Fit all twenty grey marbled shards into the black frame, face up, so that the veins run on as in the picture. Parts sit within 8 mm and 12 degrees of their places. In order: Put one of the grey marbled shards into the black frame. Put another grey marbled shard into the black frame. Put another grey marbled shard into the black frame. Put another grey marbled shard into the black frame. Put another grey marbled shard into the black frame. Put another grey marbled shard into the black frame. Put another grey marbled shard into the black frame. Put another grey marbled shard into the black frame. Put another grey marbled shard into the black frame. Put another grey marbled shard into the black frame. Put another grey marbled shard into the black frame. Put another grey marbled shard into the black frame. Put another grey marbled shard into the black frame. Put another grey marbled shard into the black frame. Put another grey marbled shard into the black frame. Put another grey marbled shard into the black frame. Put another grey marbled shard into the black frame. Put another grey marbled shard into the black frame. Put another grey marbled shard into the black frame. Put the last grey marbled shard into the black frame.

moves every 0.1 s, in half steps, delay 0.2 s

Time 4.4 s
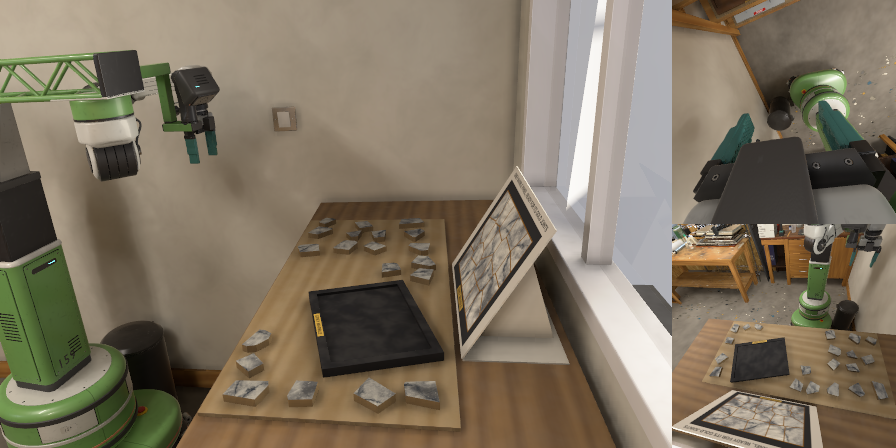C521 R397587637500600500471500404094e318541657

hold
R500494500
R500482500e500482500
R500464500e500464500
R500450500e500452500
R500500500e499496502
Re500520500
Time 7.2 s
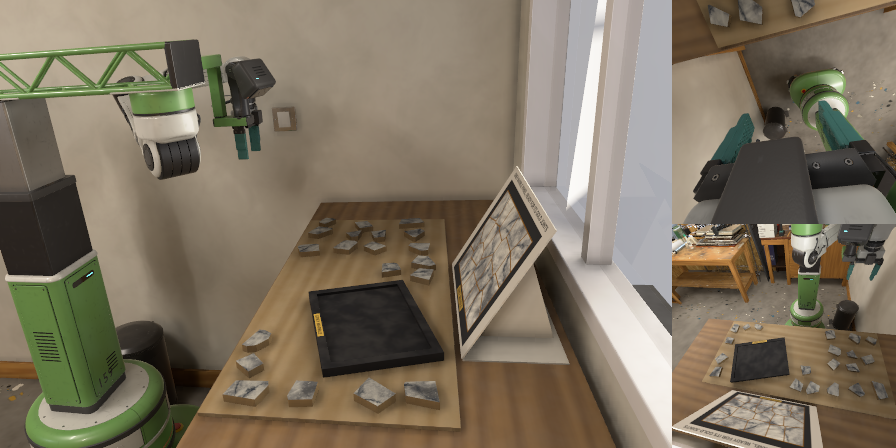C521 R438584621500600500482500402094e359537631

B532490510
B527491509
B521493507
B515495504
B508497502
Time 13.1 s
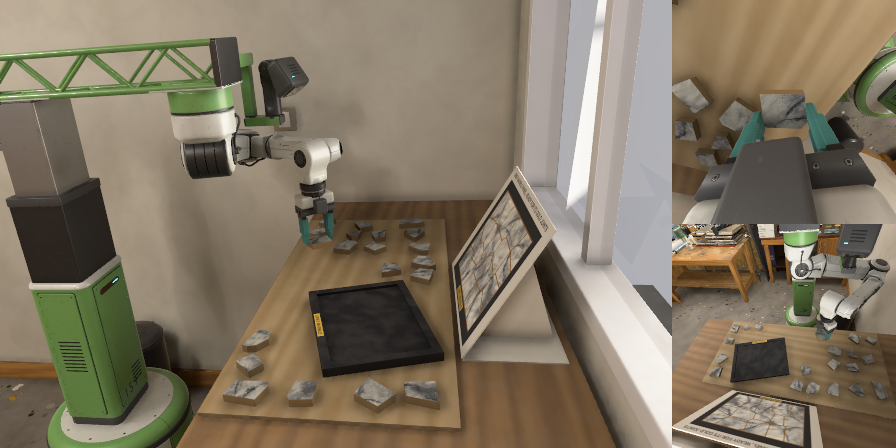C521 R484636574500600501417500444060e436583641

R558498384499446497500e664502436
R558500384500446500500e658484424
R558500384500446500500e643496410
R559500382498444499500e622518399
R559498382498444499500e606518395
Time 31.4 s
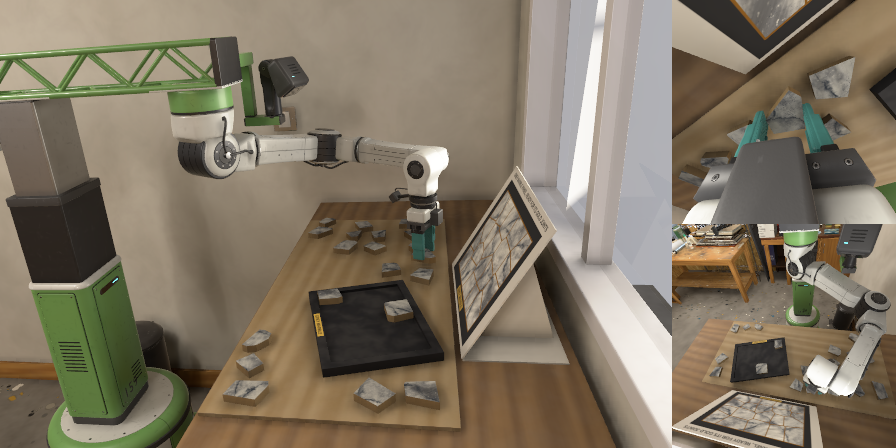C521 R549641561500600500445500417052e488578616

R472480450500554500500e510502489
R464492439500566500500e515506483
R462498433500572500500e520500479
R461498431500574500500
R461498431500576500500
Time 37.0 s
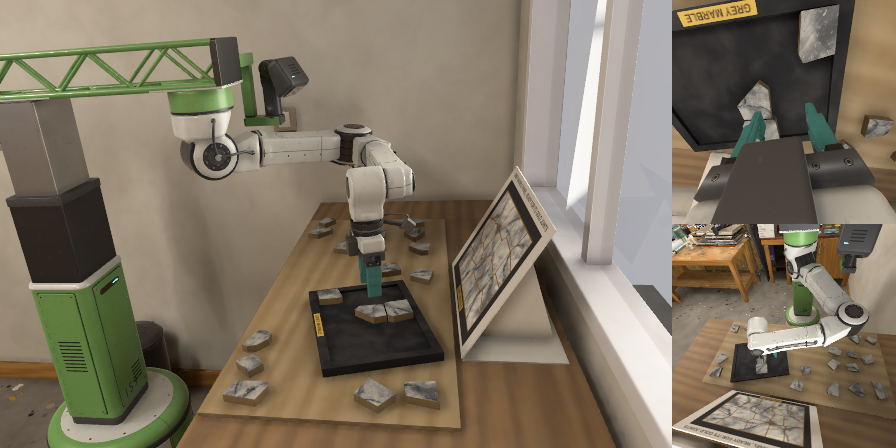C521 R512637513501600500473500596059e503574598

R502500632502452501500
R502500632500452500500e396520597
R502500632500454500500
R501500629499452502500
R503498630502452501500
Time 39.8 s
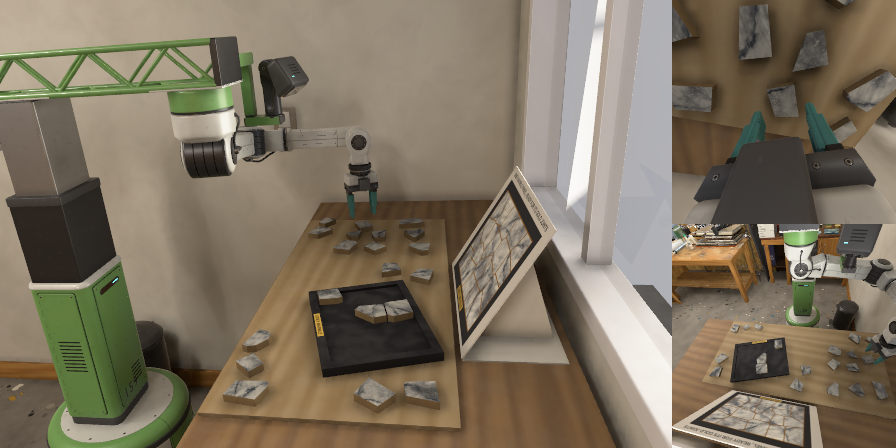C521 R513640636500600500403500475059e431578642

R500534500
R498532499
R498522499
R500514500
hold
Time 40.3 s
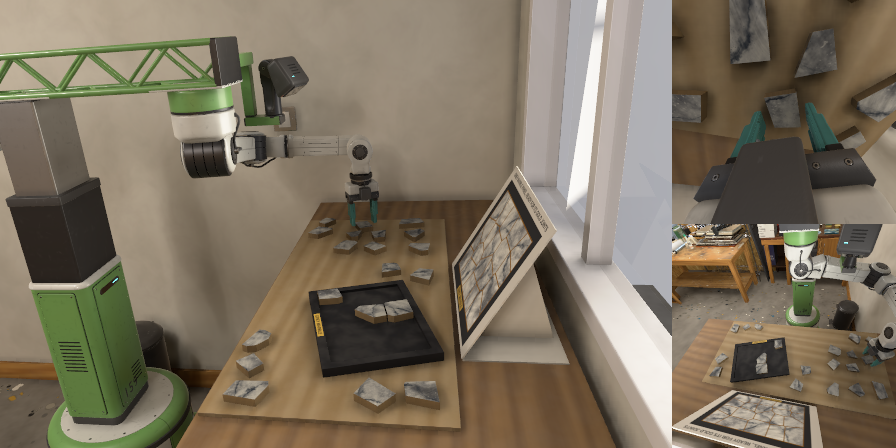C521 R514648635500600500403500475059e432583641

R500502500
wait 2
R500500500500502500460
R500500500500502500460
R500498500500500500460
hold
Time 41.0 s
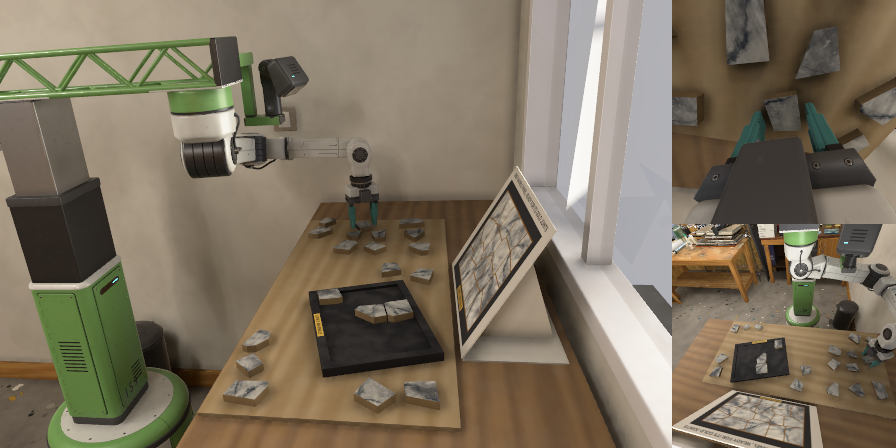C521 R514649636500600500403500475059e432583641

hold
R500500500500500500460
R500500500500500500460
R500500500500500500490
R498488499500500500490
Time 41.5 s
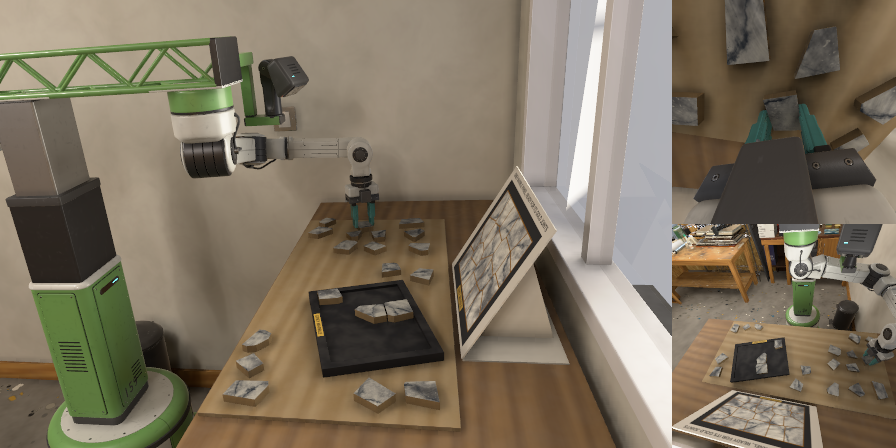C521 R514649636500600500403500475041e432583641

R498468499500500500490
R500452496e502470505
R498450490e502468505
R495456470e498478504
R490468441500502500500e499486502
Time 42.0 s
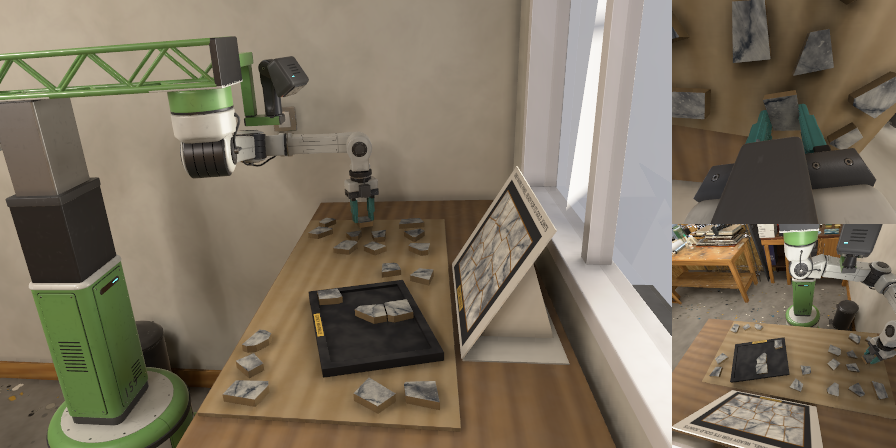C521 R514642635500600501403500475041e431578642

R486482409e504494500
R483492388499502502500e512504499
R482498378497504501500e521506498
R481500375
R479498375
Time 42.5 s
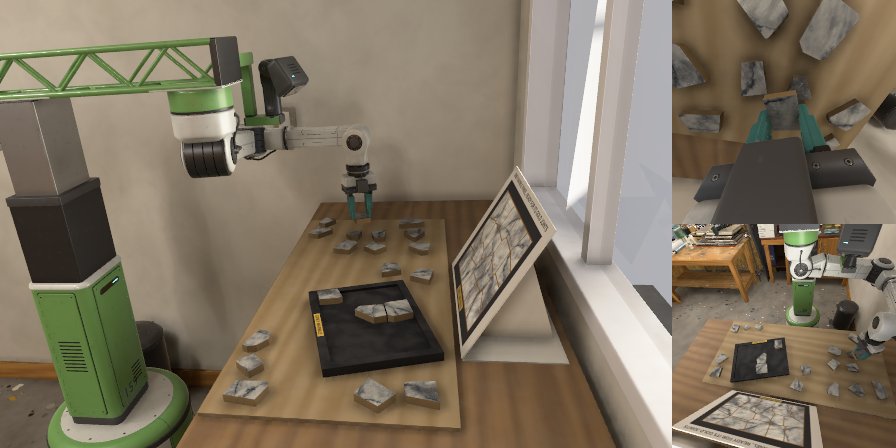C521 R511636615500600501403500476041e434577642

R479498375500502500500
R481500375500504500500
R481500375e579510478
R481500375499502502500e589510472
R480498377499504502500e595512464
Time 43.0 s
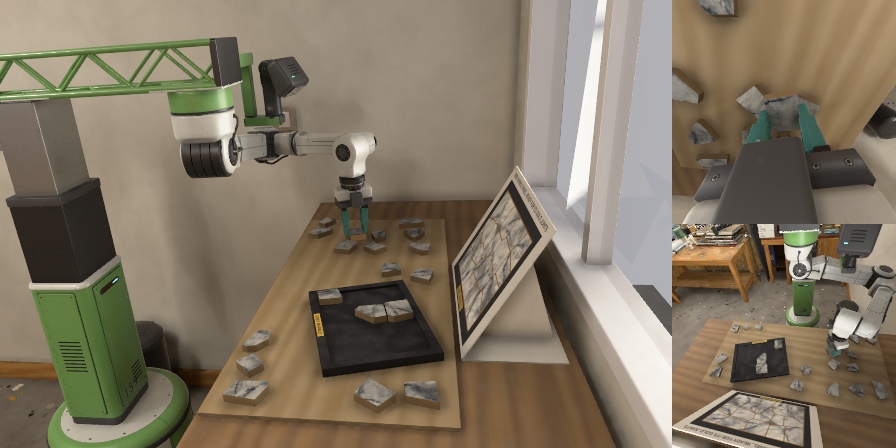C521 R506636582500600501402500479041e449581639

R481500375e603516454
R481500375498502499500
R481500375498502499500
R480498377500504500500
R480498377
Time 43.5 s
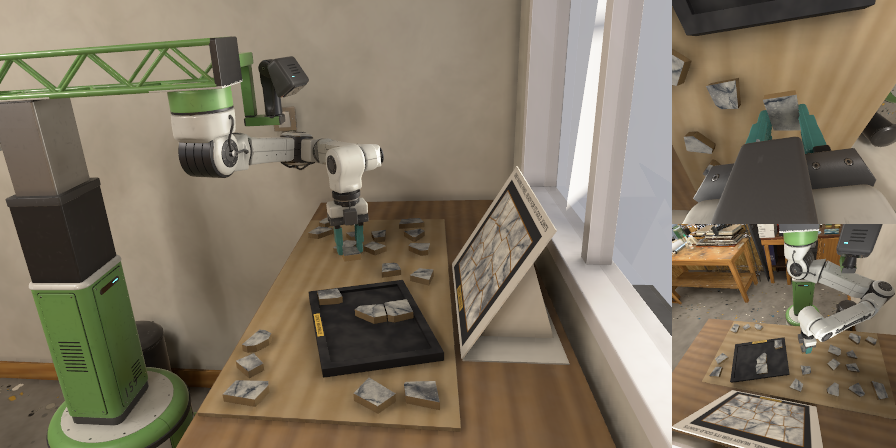C521 R501636550500600500402500481041e476585625

R481500375500502500500e603512391
R481500375498502499500e593510381
R481502375498504499500e582510376
R480504377e569512371
R481506380e555510371
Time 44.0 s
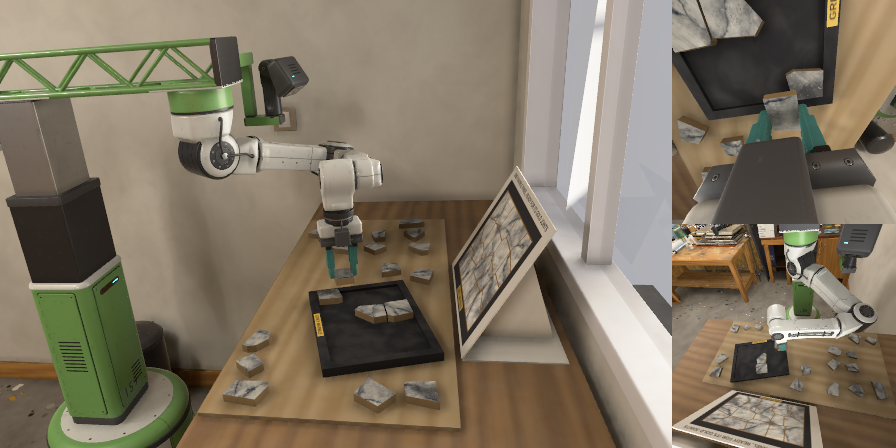C521 R496636518500600501401500484041e502588596

R483506394498502499500e539508385
R486506414e526504410
R492502442500502500500
R494500468499502502500
R497500487
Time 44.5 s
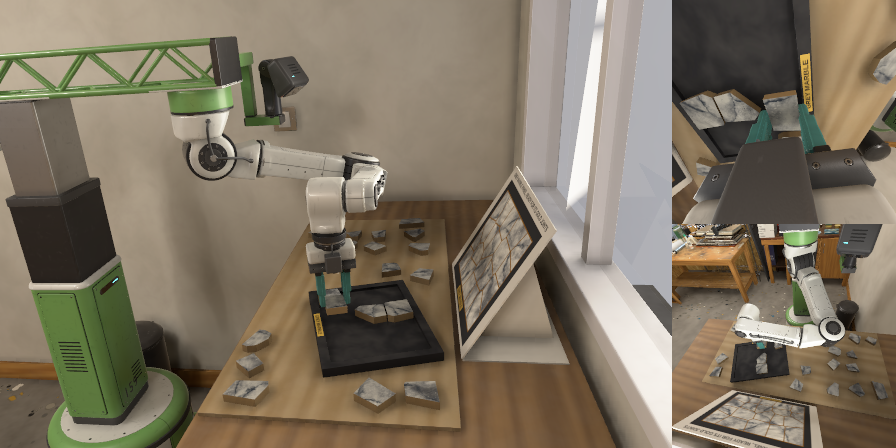C521 R492638491500600500401500486041e512589569

hold
hold
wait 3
R500504500501500498500
R500508500501498498500
R498514499
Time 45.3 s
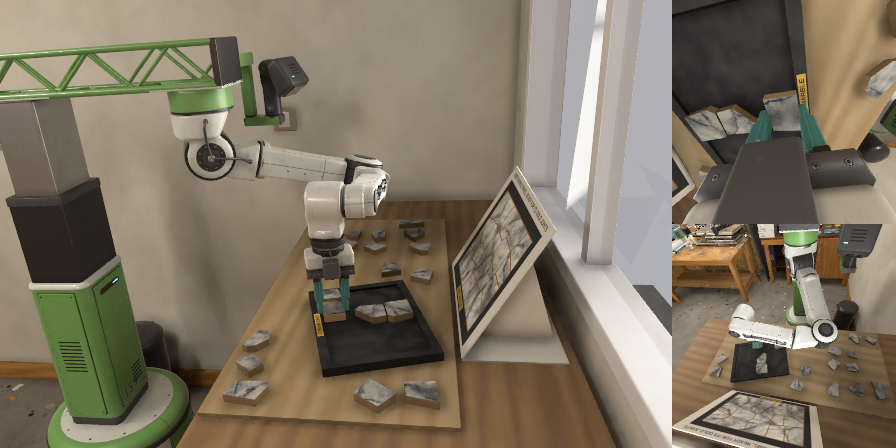C521 R492638488500600500401500487041e512590568

R497518501
R500520500
R500520500
R500518500
R500514500
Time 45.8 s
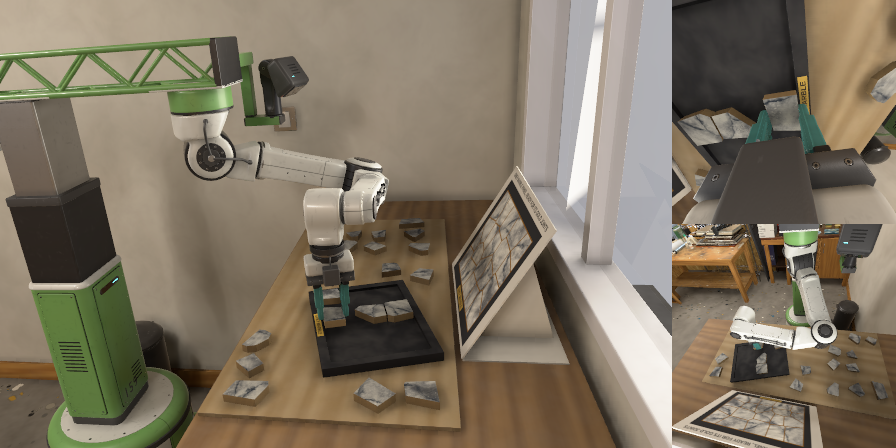C521 R492643488500600500401500486041e511592568

R500508500
R498504499
hold
hold
R500500500
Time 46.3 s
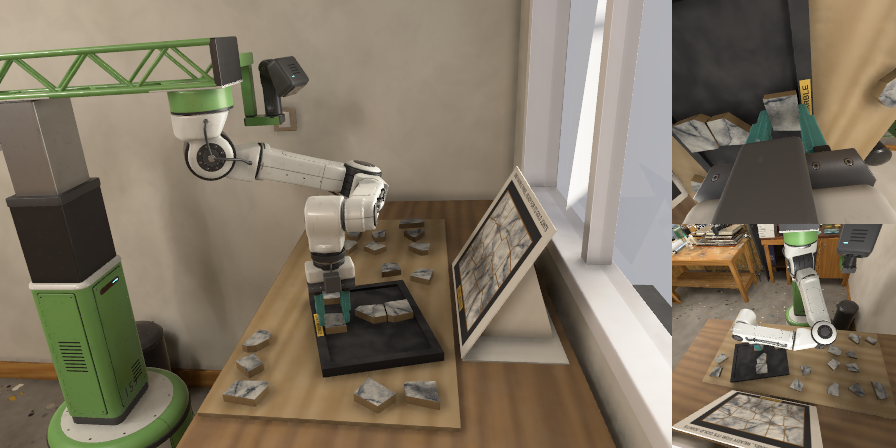C521 R491645488500600500401500486041e511594568

hold
hold
R500500500500500500510
R500500500500500500508
hold
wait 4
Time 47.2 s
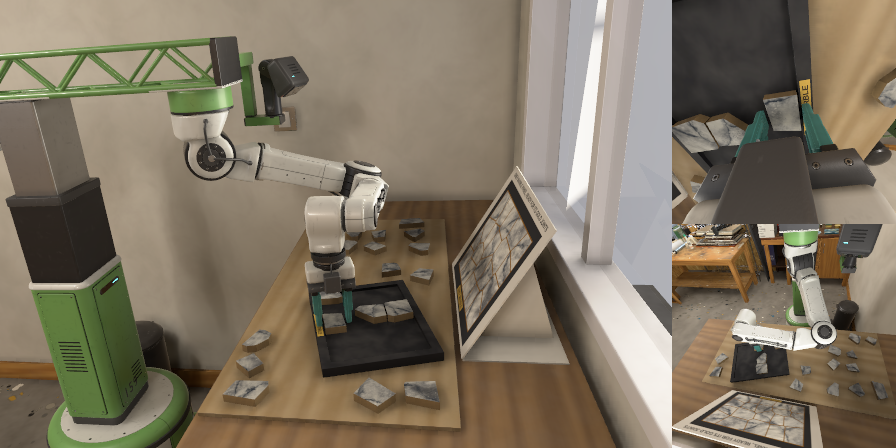C521 R491645488500600500401500486049e511594568

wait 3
R500486500500500500512
R498472499
R495464497500504500500
R488468492500510500500
R469476477500524500500
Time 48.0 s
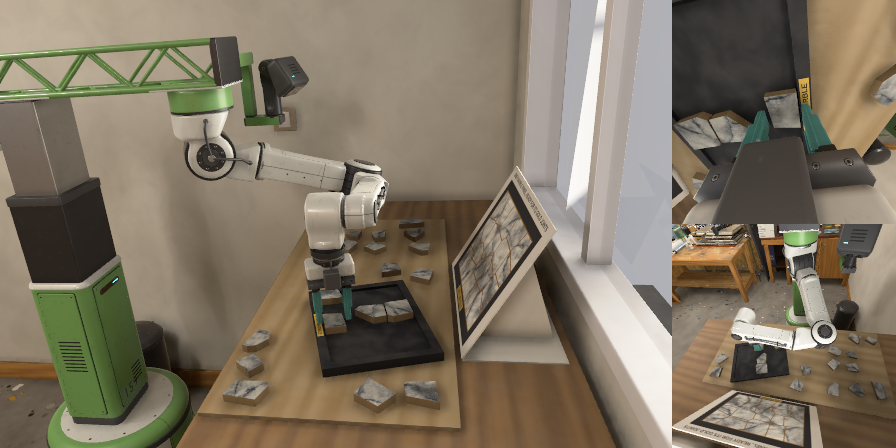C521 R491642488500600500401500486049e512592567

R444484460500542500500
R425490445500556500500e512484412
R416496441500566500500e508484398
R411502436500570500500
R410506435500568500500
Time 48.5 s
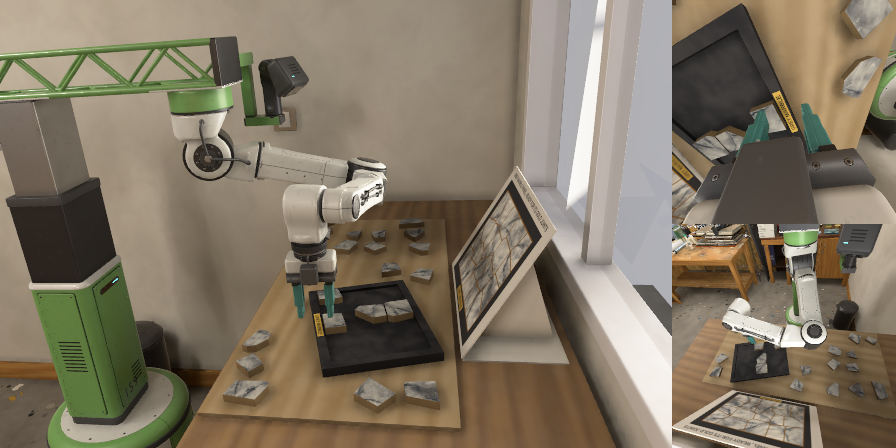C521 R479637479500600500402500519055e514588550

R413510437500566500500
R418512442499564502500
R431510451499554502500
R447506464499540502500
R467502476500524500500
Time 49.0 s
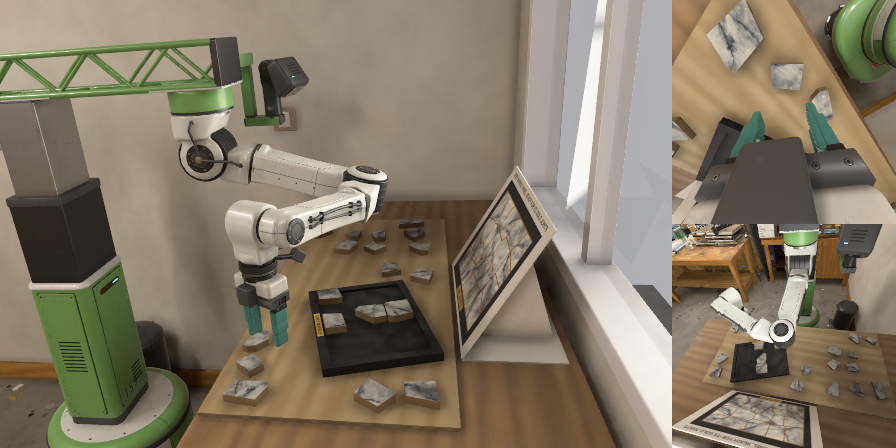C521 R457639463500600500430500572061e510588523

R483500489500512500500e495490479
Re502492496
hold
R500500500
hold
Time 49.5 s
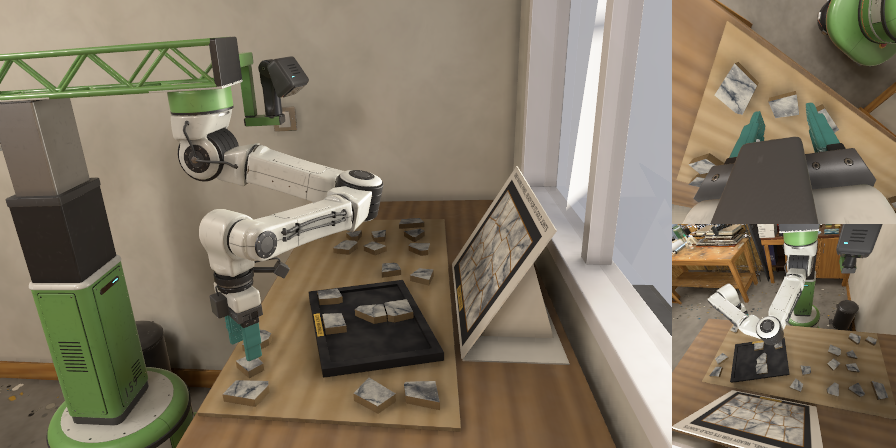C521 R451640459500600500442500582061e508587517

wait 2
R500508500498502499500
R501518498
R500528500
R500534500
R500530500
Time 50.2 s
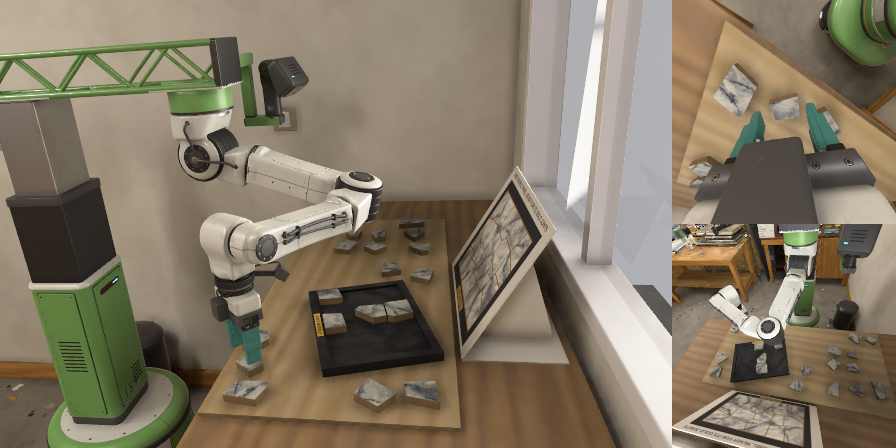C521 R451643458500600500443500582061e508588518

R500524500
R500514500
R500508500
hold
hold
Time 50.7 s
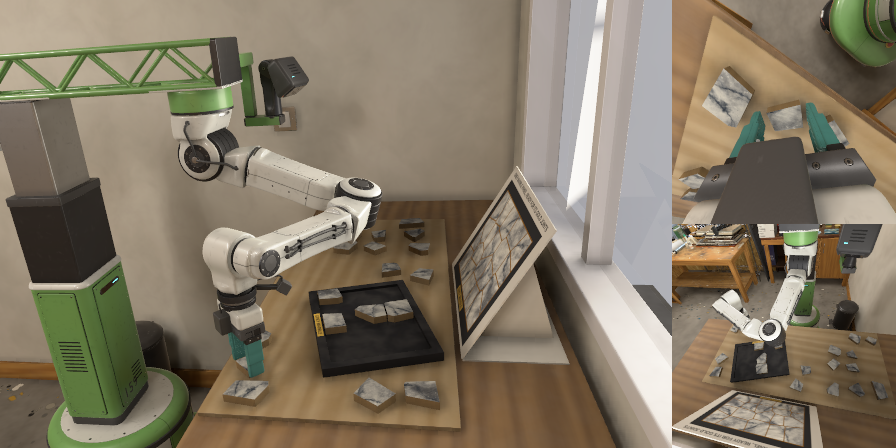C521 R451649458500600500443501582061e507592519

hold
R500498500500500500460
R500498500500500500460
R500500500500500500460
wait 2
R498498499500500500460
R497498501500500500460
R499498502500500500490
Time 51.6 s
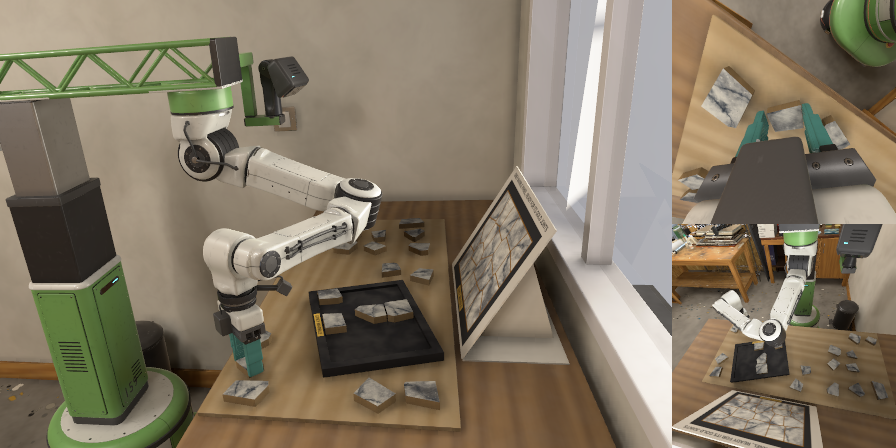C521 R451649458500600500443500582046e507592519

R500488500500500500490
R500468500500500500490
R502454501500498500500
R508450502500494500500
R523458507500484500500e515476519
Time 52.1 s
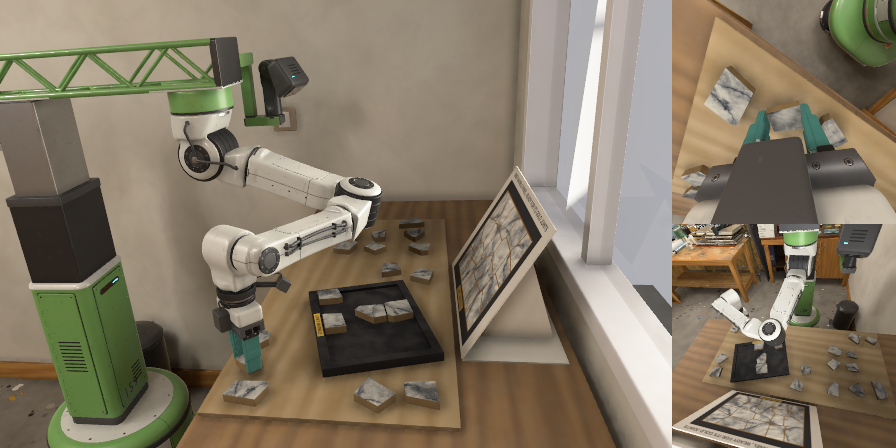C521 R451645458500600500443501582046e508589518

R545470517500466500500e519482541
R569482524500450500500e524492566
R585490531500440500500
R593498534502434501500
R594502535502430501500
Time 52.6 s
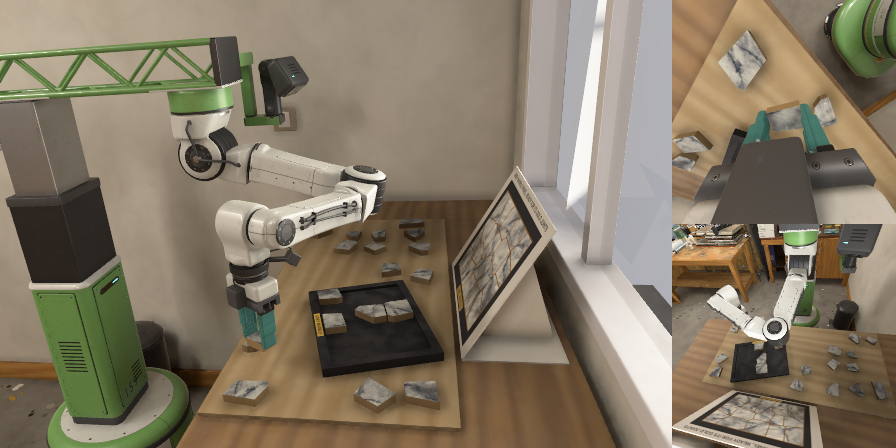C521 R462637462500600499422501563046e512586530

R594504532500432500500
R589506532501434498500e507502573
R579508530501442498500
R565506522500452500500
R545502514500468500500
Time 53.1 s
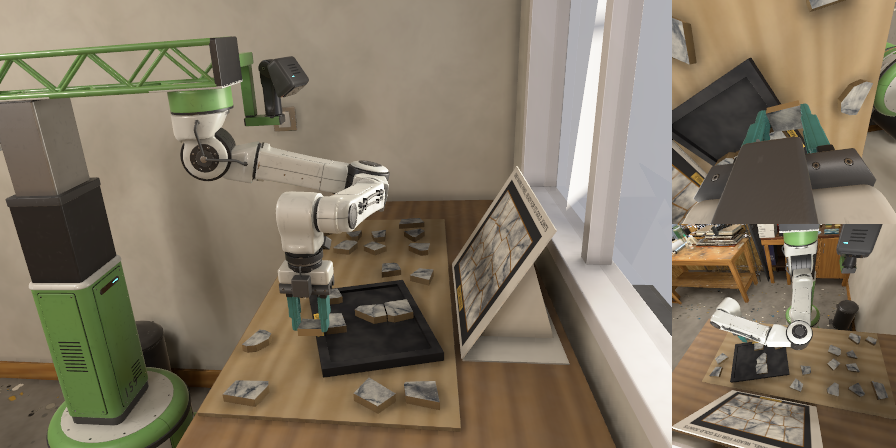C521 R486637471500600500400500508046e514588549

R525500508500482500500
R511500505501492498500
R504500502
R500498500500500500500
hold
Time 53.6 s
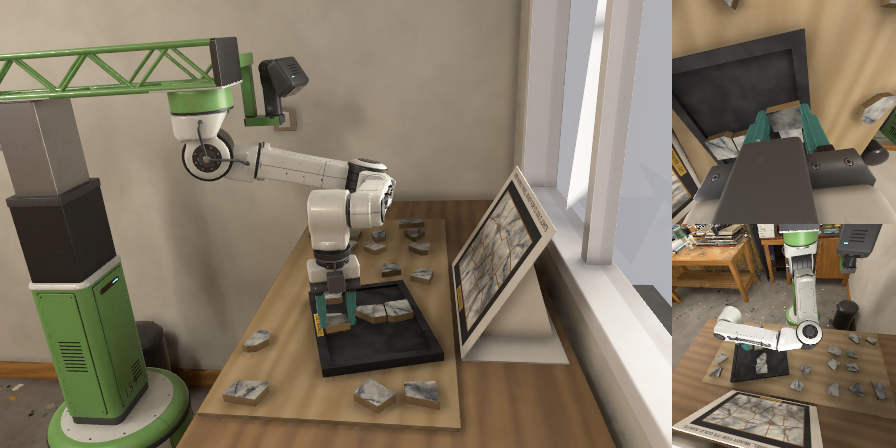C521 R494638474500600500401500486046e514589554

hold
hold
R498504499
R497510501
R497516501
R500518500
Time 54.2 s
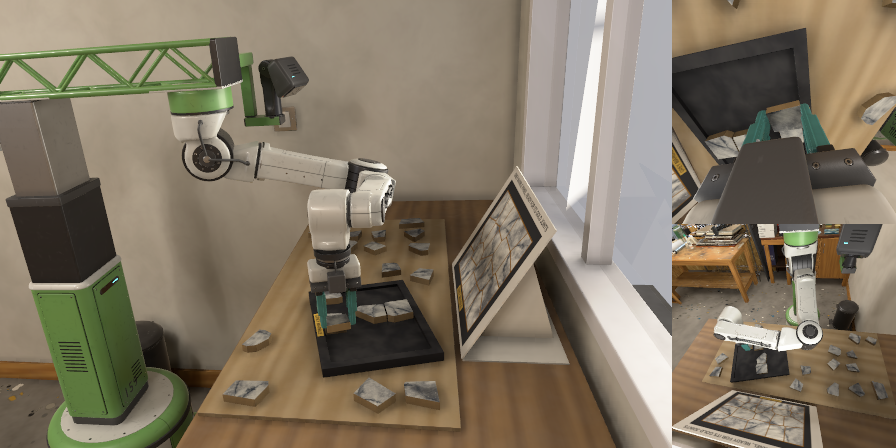C521 R494639474500600500401500486046e514589554

R500520500
R500522500
R498518499
R500514500
R500508500
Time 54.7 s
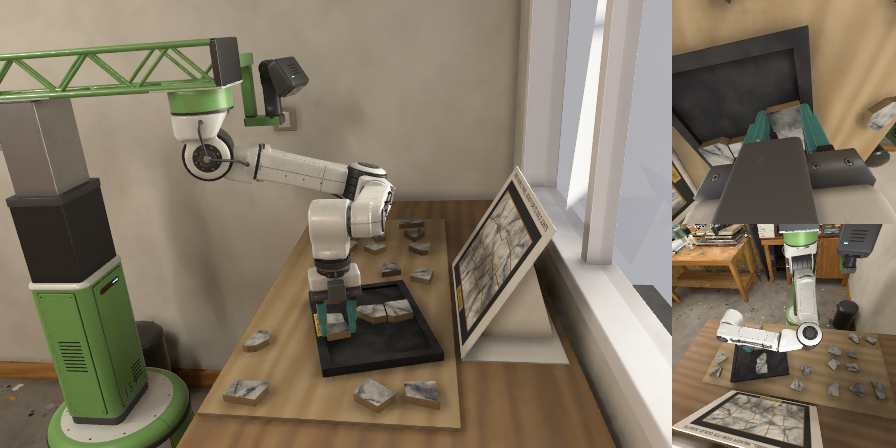C521 R494644474500600500401500487046e513592554

R500504500
hold
hold
R500500500500500500510
R500500500500500500507
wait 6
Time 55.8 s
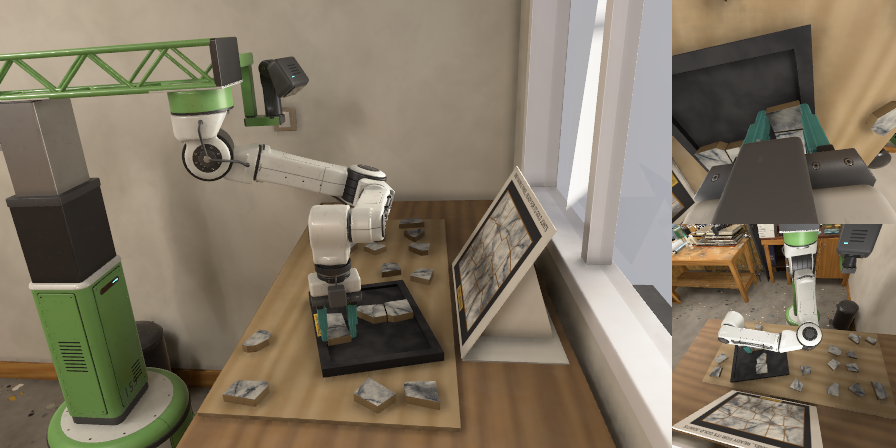C521 R494645474500600500401500486046e513593554

hold
hold
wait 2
R497486501500500500517
R499472502
R504464505501498498500
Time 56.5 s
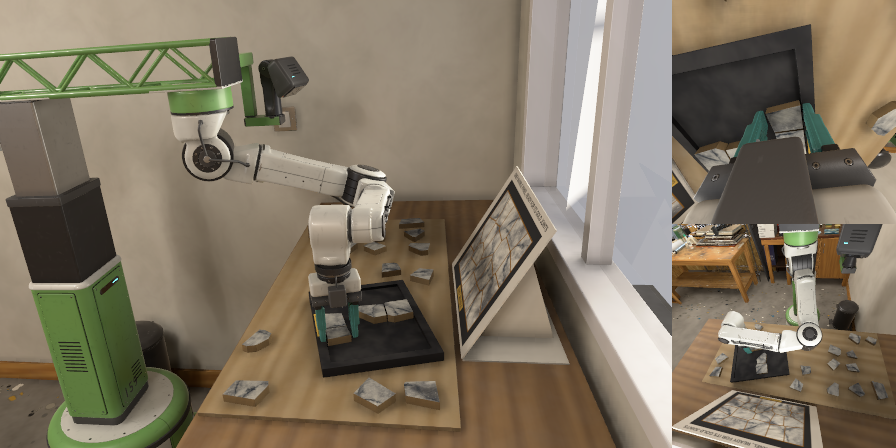C521 R494645474500600500401500486053e513593554

R511466513500496500500
R528474537500488500500e502482544
R550484564500478500500e496486572
R567492584500472500500e488492597
R575496595500468500500e479498606
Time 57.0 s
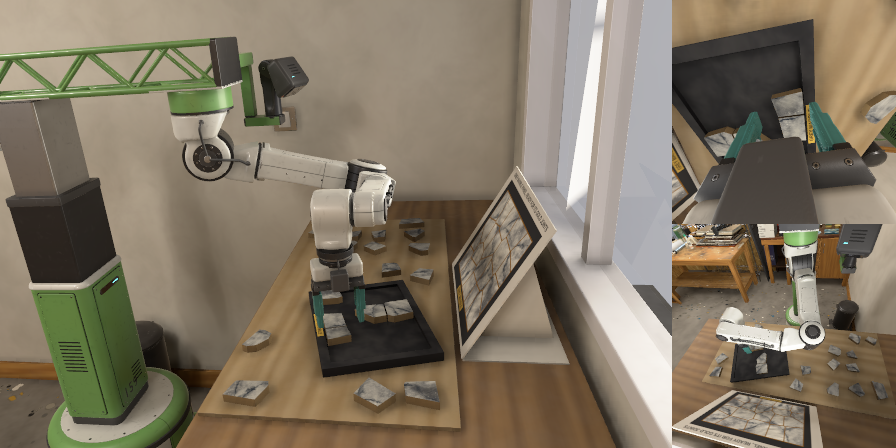C521 R498638480500600500402500480070e513588562

R581498600500466500500e473496605
R583500601500466500500
R582500603500466500500
R580500602500466500500
R581502600500466500500
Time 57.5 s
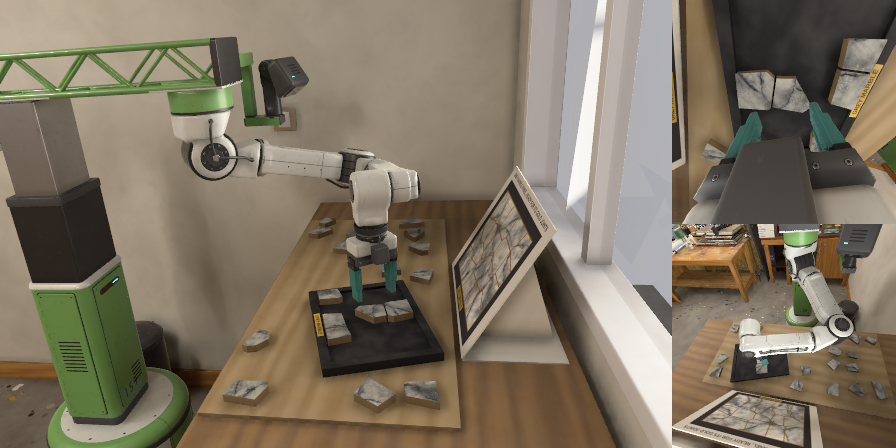C521 R518637505500600500412500453070e506588588

R581504600502466501500e467494560
R579508599502466501500e472488551
R573512594501468498500
R562512577501474498500
R547506558501480498500
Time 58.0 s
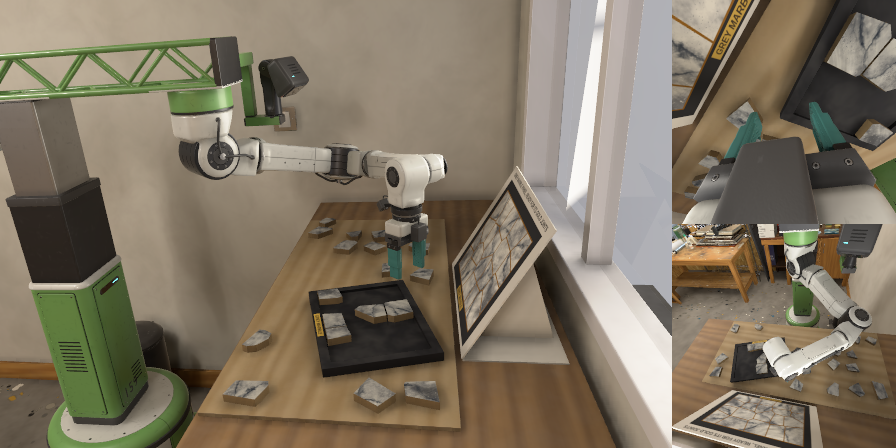C521 R539638531499600500430499428070e497587603

R529502535500488500500
R515500519500494500500
hold
R502498501501498498500
hold
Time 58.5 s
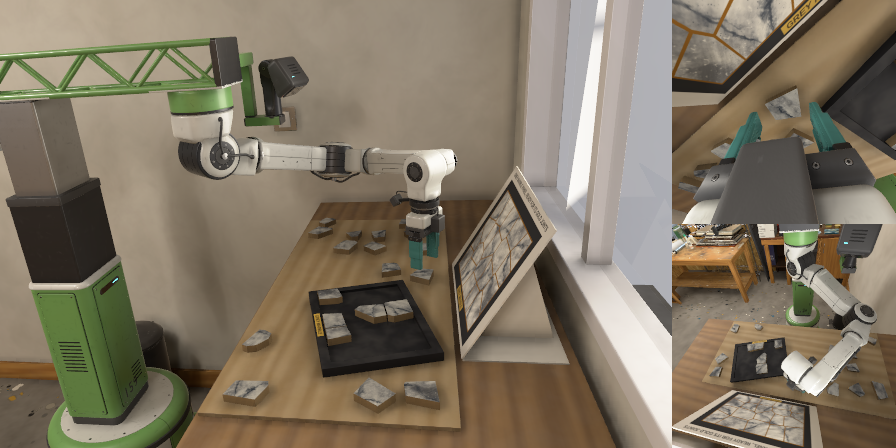C521 R548640542499600500440499420070e495587606

hold
hold
R498510499
R498520499
R500530500
R500532500
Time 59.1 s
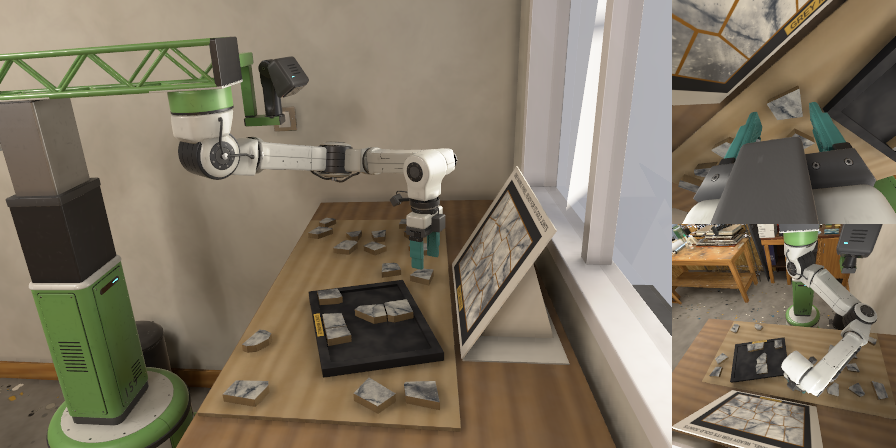C521 R547641542500600500440500420070e495589606

R499530502
R497524501
R500514500
R500506500
hold
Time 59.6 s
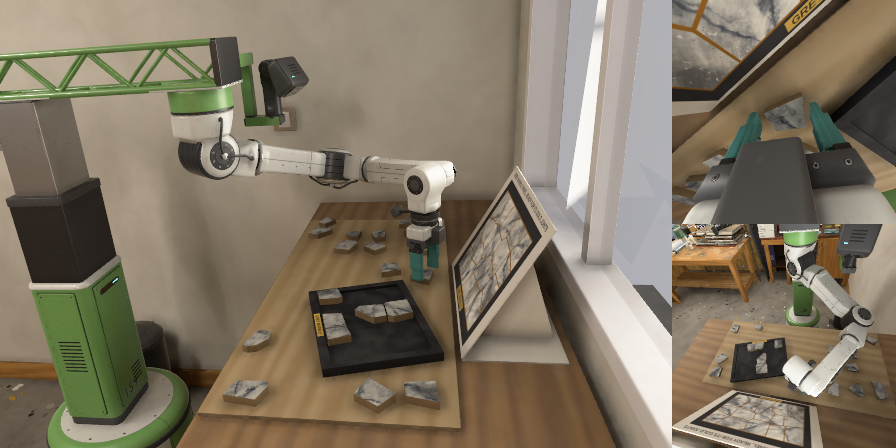C521 R547648542500600500440500420070e494592605

hold
hold
R500500500500500500460
R500500500500500500460
R501500498500500500460
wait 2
R497498501500500500460
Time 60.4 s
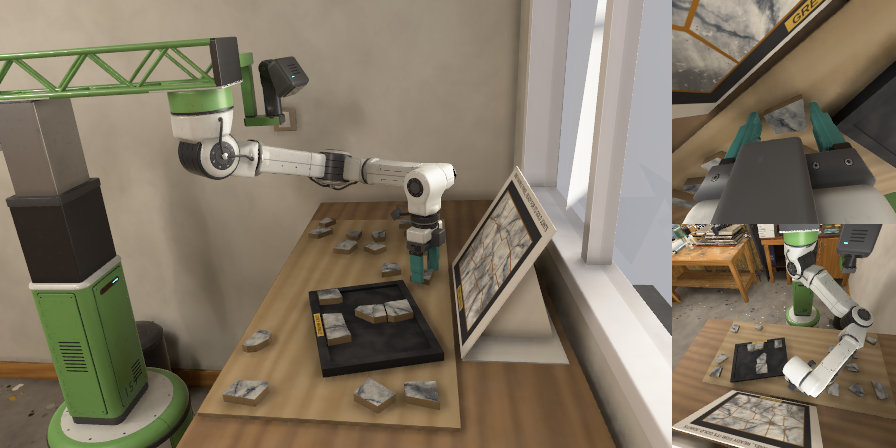C521 R548649542500600500440500420066e494593605

R497498501500500500460e501492503
R500500500500500500490
R500488500500500500490
R500468500500500500490
R499452497
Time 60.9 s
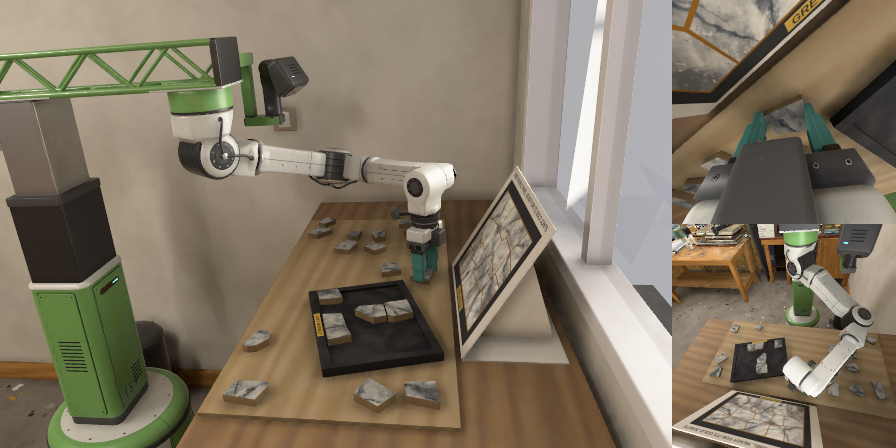C521 R547648542500600500440500420055e494591605

R498448490500504500500
R492456471500512500500
R486468443500522500500
R480482413500534500500e538482452
R476492393500542500500
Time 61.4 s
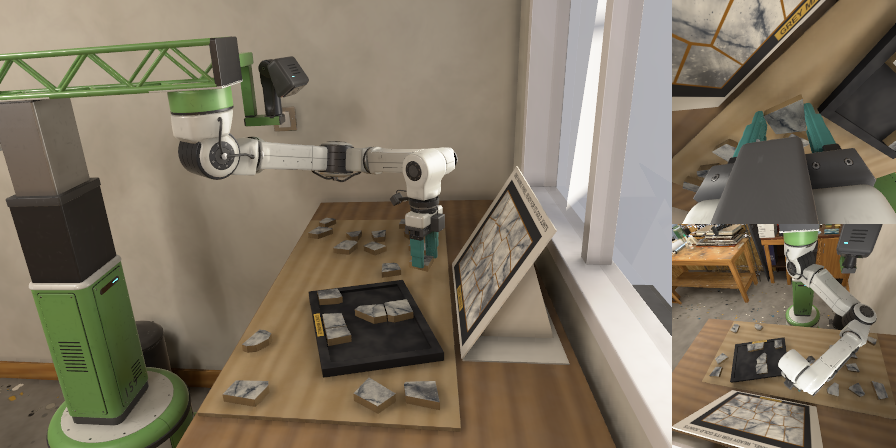C521 R546637536500600500434500425055e498586603

R474496385500546500500
R475500383500546500500
R475500383500546500500e539494412
R473500382500548500500e535490410
R473500382500548500500e531490406
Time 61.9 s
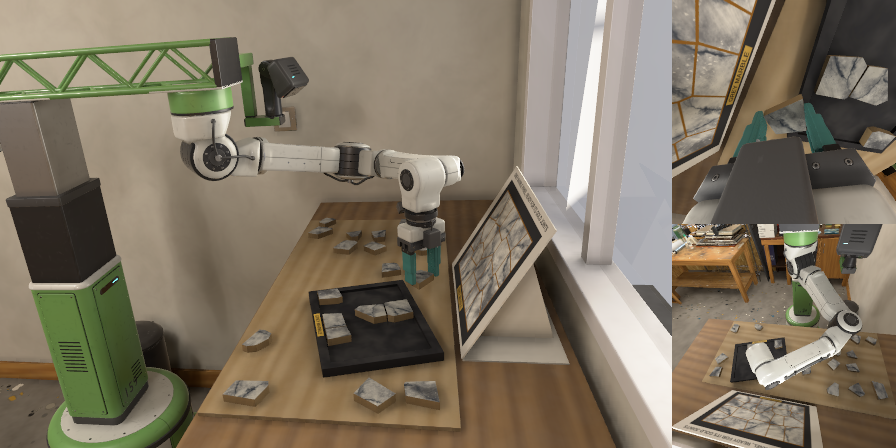C521 R540636507500600500410500456055e509584583

R473502382498546499500e525492403
R474502385498546499500
R475506388500544500500
R477506400500540500500
R481504418498532499500
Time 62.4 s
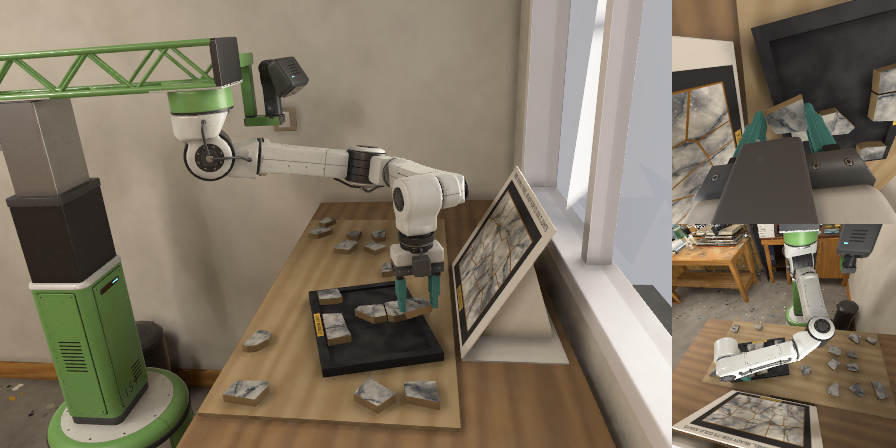C521 R533637477500600500400500497055e515582557

R488502444498522499500
R493502470500512500500
R497500487
hold
hold
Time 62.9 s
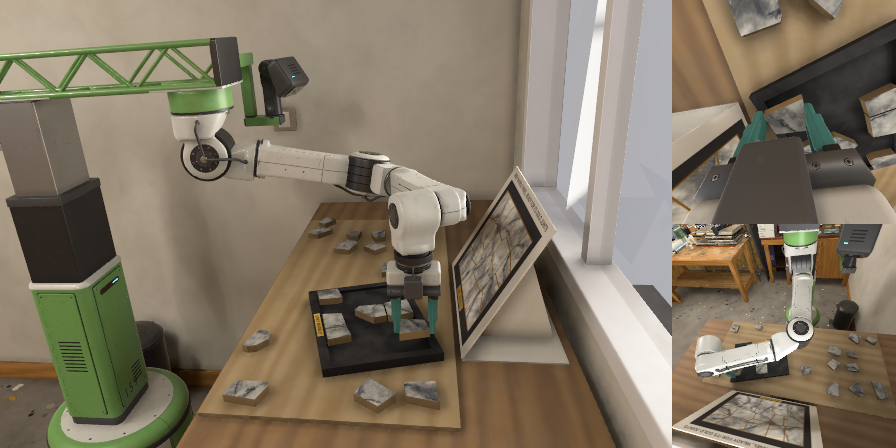C521 R531638464500600500401500515055e515582545

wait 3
R500504500
R500508500
R499514502e500500504
R499518502498502499500
R500520500
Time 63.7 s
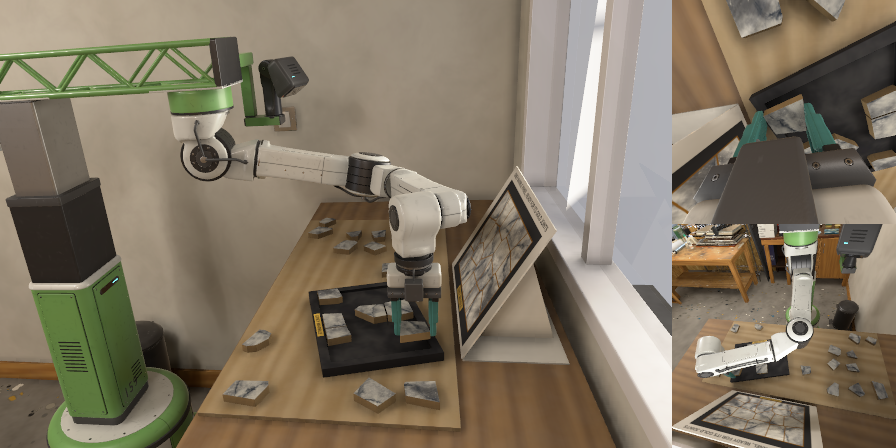C521 R531640464500600500401500515055e515583545

R498520499
R500516500
R500514500
R500508500
R498504499
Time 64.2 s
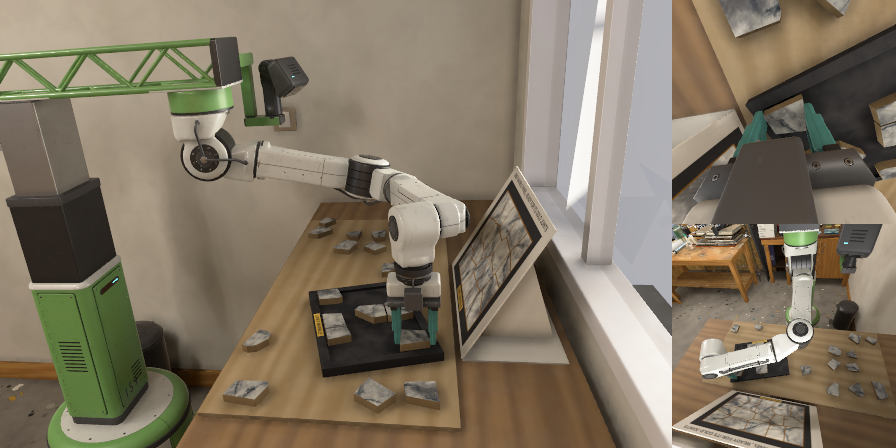C521 R531645464500600500401501515055e515585545

hold
hold
hold
R500498500500500500510
R500500500500500500507
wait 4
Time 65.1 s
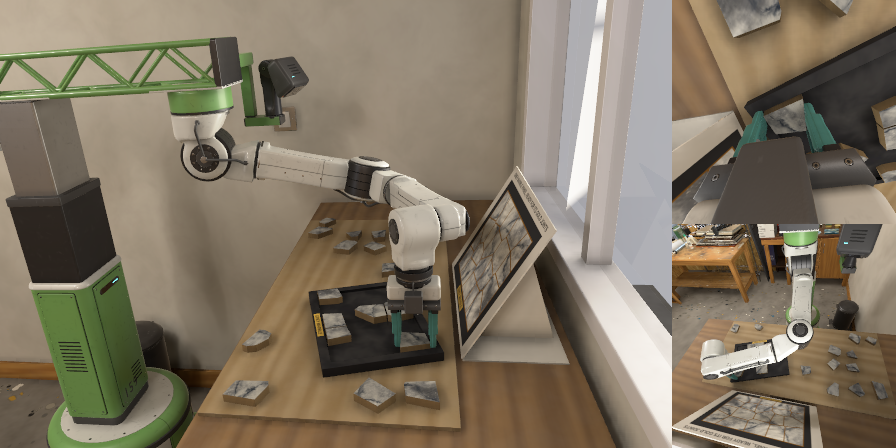C521 R531645464500600500401500515055e515586545

hold
hold
R499484502
R499470502
R499464506500502500500
R499468520502506501500
